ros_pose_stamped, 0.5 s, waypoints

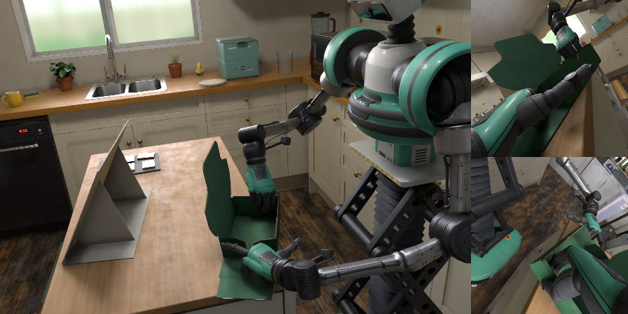R 343 -112 898, 2 -20 -98, -3 98 -20, 4, tips 18 35 123, 22 56 124, 6 51 123, -10 43 56, -22 42 51. L 432 99 848, 21 -53 -82, -39 72 -57, 0, tips 122 -37 43, 21 -44 63, 5 -40 64, -26 -138 103, -24 -37 54. Base. Camera 602 919 1516, -16 -91 -39, -98 20 -8
right_pose: {position: {x: 0.3433, y: -0.1124, z: 0.8985}, orientation: {x: -0.014, y: 0.995, z: -0.103, w: 0.008}}
right_gripper: {position: 0.0039}
right_thumb: {thumb_x: 0.0178, thumb_y: 0.0347, thumb_z: 0.1230}
right_index: {index_x: 0.0225, index_y: 0.0561, index_z: 0.1239}
right_middle: {middle_x: 0.0057, middle_y: 0.0512, middle_z: 0.1230}
right_ring: {ring_x: -0.0098, ring_y: 0.0430, ring_z: 0.0555}
right_little: {little_x: -0.0218, little_y: 0.0418, little_z: 0.0508}
left_pose: {position: {x: 0.4320, y: 0.0988, z: 0.8477}, orientation: {x: -0.225, y: 0.927, z: -0.297, w: 0.043}}
left_gripper: {position: 0.0000}
left_thumb: {thumb_x: 0.1217, thumb_y: -0.0367, thumb_z: 0.0428}
left_index: {index_x: 0.0209, index_y: -0.0441, index_z: 0.0628}
left_middle: {middle_x: 0.0051, middle_y: -0.0404, middle_z: 0.0640}
left_ring: {ring_x: -0.0262, ring_y: -0.1384, ring_z: 0.1033}
left_little: {little_x: -0.0236, little_y: -0.0370, little_z: 0.0545}
base: {forward: 0.0000, left: 0.0000, turn_left: 0.000}

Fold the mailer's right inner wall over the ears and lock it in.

right_pose: {position: {x: 0.3425, y: -0.1139, z: 0.8927}, orientation: {x: -0.017, y: 0.994, z: -0.106, w: 0.006}}
right_gripper: {position: 0.0000}
right_thumb: {thumb_x: 0.0130, thumb_y: 0.0638, thumb_z: 0.1090}
right_index: {index_x: 0.0206, index_y: 0.0424, index_z: 0.1179}
right_middle: {middle_x: 0.0051, middle_y: 0.0426, middle_z: 0.1181}
right_ring: {ring_x: -0.0101, ring_y: 0.0424, ring_z: 0.0561}
right_little: {little_x: -0.0215, little_y: 0.0417, little_z: 0.0509}
left_pose: {position: {x: 0.4469, y: 0.1212, z: 0.8477}, orientation: {x: -0.183, y: 0.936, z: -0.299, w: 0.029}}
left_gripper: {position: 0.0024}
left_thumb: {thumb_x: 0.1237, thumb_y: -0.0247, thumb_z: 0.0408}
left_index: {index_x: 0.0210, index_y: -0.0444, index_z: 0.0633}
left_middle: {middle_x: 0.0050, middle_y: -0.0409, middle_z: 0.0632}
left_ring: {ring_x: -0.0081, ring_y: -0.1518, ring_z: 0.0872}
left_little: {little_x: -0.0235, little_y: -0.0377, little_z: 0.0550}
base: {forward: 0.0004, left: 0.0000, turn_left: 0.000}
